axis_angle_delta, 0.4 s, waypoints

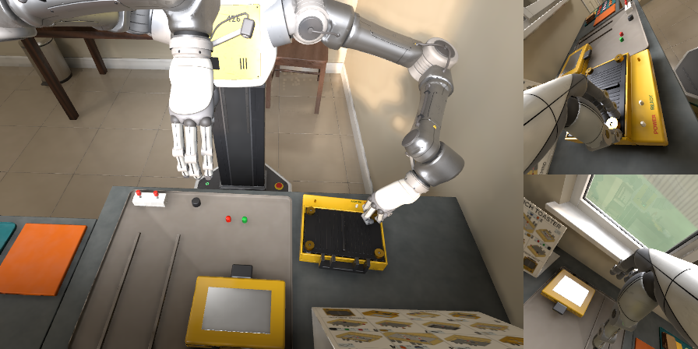R 561 38 443, 0 0 -100, 100 0 0, 104, tips 9 -10 133, 25 112 135, 7 113 135, -11 113 131. L 452 453 67, 0 0 -100, -37 93 0, 17, tips 16 -32 134, 27 -63 135, 6 -68 136, -11 -46 60. Base. Camera 949 150 836, -64 -3 -77, -4 100 0

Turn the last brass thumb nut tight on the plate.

right position: 0.0 0.0 0.0; rotation: 0.97 0.21 0.13 0.1
left position: 0.1 0.0 0.0; rotation: 0.36 0.02 -0.93 0.1; gripper: 3.1; thumb: -0.1 0.5 -0.1; index: -0.1 -1.2 0.0; middle: 0.0 -0.6 0.0; ring: 0.0 0.2 0.6
base: 0.0 0.0 0.0
